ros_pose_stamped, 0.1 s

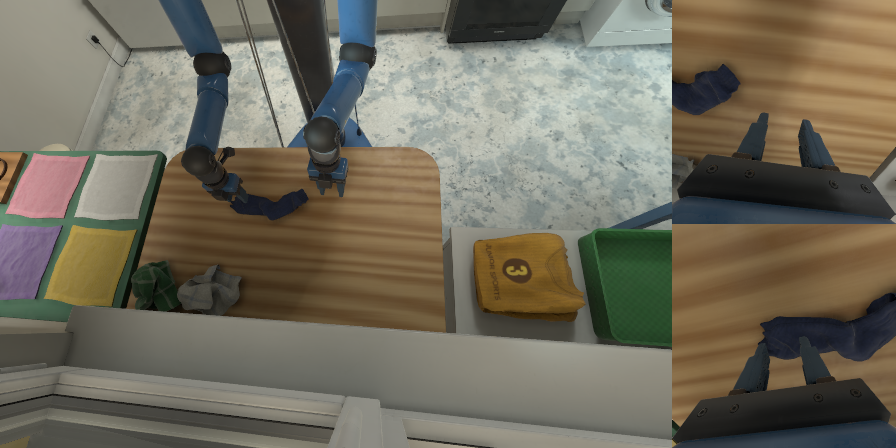R 459 -171 188, 0 0 -100, 4 100 0, 43. L 458 145 256, 13 -2 -99, 10 99 -1, 44. Base. Camera 812 276 1028, -31 -14 -94, -8 99 -12
right_pose: {position: {x: 0.4594, y: -0.1710, z: 0.1875}, orientation: {x: 0.019, y: 1.000, z: -0.001, w: 0.001}}
right_gripper: {position: 0.0431}
left_pose: {position: {x: 0.4585, y: 0.1447, z: 0.2556}, orientation: {x: 0.050, y: 0.997, z: -0.006, w: 0.065}}
left_gripper: {position: 0.0436}
base: {forward: 0.0000, left: 0.0000, turn_left: 0.000}

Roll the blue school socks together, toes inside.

right_pose: {position: {x: 0.4598, y: -0.1624, z: 0.1822}, orientation: {x: 0.023, y: 1.000, z: -0.001, w: 0.001}}
left_pose: {position: {x: 0.4594, y: 0.1574, z: 0.2583}, orientation: {x: 0.080, y: 0.994, z: -0.005, w: 0.070}}
base: {forward: 0.0001, left: 0.0002, turn_left: 0.000}
